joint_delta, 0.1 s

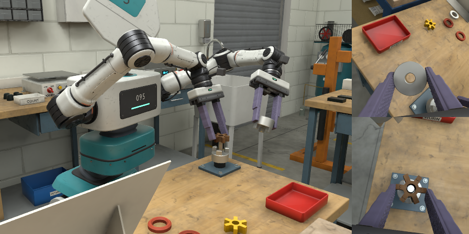R joints 130 -7 -101 91 -74 83 -73, 410 89 122, 41 -9 -91, -22 -98 0, 56. L joints -59 136 71 81 140 -66 -9, 553 127 180, 16 -64 -75, -66 -63 40, 57. Torso joints 245. Base. Camera 895 -916 473, -53 81 -25, 84 55 1

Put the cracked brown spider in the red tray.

R518515520474518530462496 L500500500500500500500489 B500500500
